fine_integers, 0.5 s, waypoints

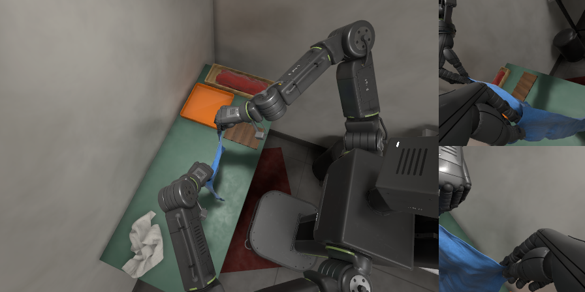R 504 -103 1132, 22 5 -97, 94 25 22, 0, tips 13 40 104, 22 44 106, 2 38 105, -11 38 102, -24 40 91. L 502 67 1084, 16 -5 -98, 28 96 -1, 0, tips 14 -30 106, 19 -44 106, 2 -40 107, -11 -38 103, -23 -40 92. Base. Camera 383 213 1783, 15 -36 -92, -93 -36 -1
50450,-10263,113196,18206,23721,2629,0,1330,4025,10448,2216,4393,10608,232,3777,10488,-1056,3802,10215,-2358,3964,9132,50239,6658,108358,4222,29400,-463,0,1388,-3018,10578,1943,-4410,10616,167,-3979,10663,-1070,-3809,10266,-2327,-3954,9190,0,0,0

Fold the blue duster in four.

53317,-8651,118559,17686,23041,4054,0,1578,6259,9421,1611,2981,10000,383,3209,10162,-1056,3796,10215,-2347,3950,9126,52829,5403,109125,9,30571,-3,22,1499,-5662,9461,1593,-2817,9917,394,-3274,10211,-1063,-3878,10252,-2316,-4033,9180,13,-13,2
